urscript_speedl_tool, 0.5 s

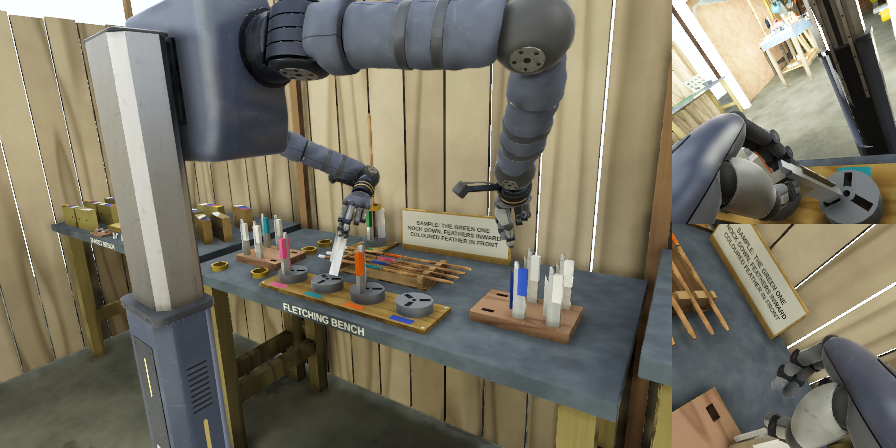R 375 286 925, 20 97 14, 20 -18 96, 22, tips 15 28 124, 23 65 125, 6 65 125, -10 40 66, -21 39 60. L 4 307 1128, -28 89 -36, 13 40 91, 6, tips 14 -37 124, 23 -58 125, 8 -58 126, -10 -43 56, -22 -42 51. Base. Camera 1221, -2 24 97, 100 6 0

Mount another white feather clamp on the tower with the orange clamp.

speedl(in_tool([-0.096, -0.005, 0.017, 0.38, 0.23, 0.80]), a=5) # right
rq_move(196) # right
set_thumb([0.000, 0.000, 0.000]) # right
set_index([0.000, 0.000, 0.000]) # right
set_middle([0.000, 0.000, 0.000]) # right
set_ring([0.000, 0.000, 0.000]) # right
set_little([0.000, 0.000, 0.000]) # right
speedl(in_tool([0.000, 0.000, 0.000, 0.00, 0.00, 0.00]), a=5) # left
rq_move(255) # left
set_thumb([0.000, 0.000, 0.000]) # left
set_index([0.000, 0.000, 0.000]) # left
set_middle([0.000, 0.000, 0.000]) # left
set_ring([0.000, 0.000, 0.000]) # left
set_little([0.000, 0.000, 0.000]) # left
set_base([0.000, 0.000, 0.000])
